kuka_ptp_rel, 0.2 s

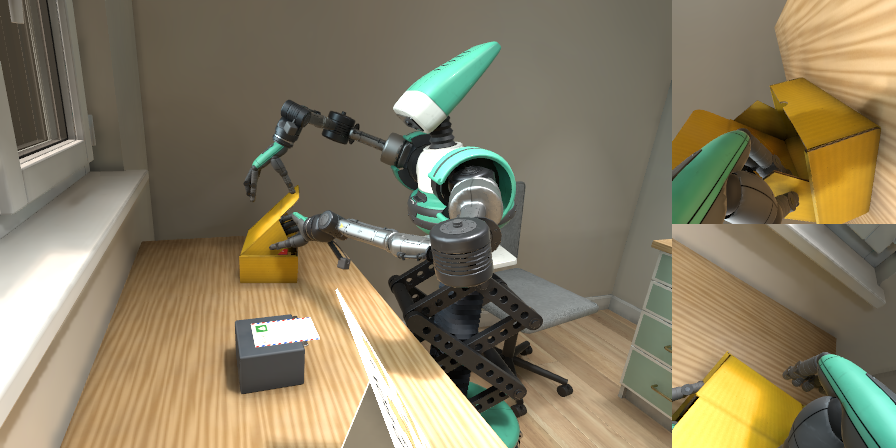R joints 121 24 -88 92 84 -89 67, 541 -5 222, -21 0 -98, 98 1 -21, 94, tips 15 -8 124, 21 101 126, 4 101 125, -12 101 122, -28 101 104. L joints 85 70 -87 129 45 -16 -38, 528 81 105, 87 -18 -46, 19 98 -2, 0, tips 16 -36 123, 21 -48 125, 4 -49 122, -12 -49 120, -25 -56 109. Torso joints 163. Base. Camera 467 1101 495, -9 -95 -31, -100 8 5

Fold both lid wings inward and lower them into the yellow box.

R: GRIP(93.5)
